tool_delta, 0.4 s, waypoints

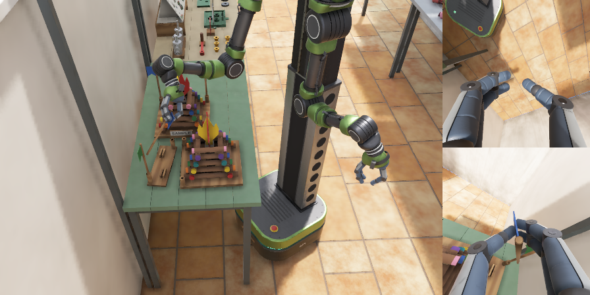R -248 1018 1197, -10 39 -92, -78 -60 -17, 0, tips 0 -7 144, 12 6 146, -12 6 146. L 503 1119 930, 0 100 0, 86 0 -52, 20, tips 0 19 145, 12 -17 146, -12 -18 147. Base. Camera 2203, -3 71 71, 100 4 0

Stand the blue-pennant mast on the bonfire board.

R519495550518497555500t500520489i500484492m500483491 L500500500500500500501t500500500i500500500m500500500 B500501500
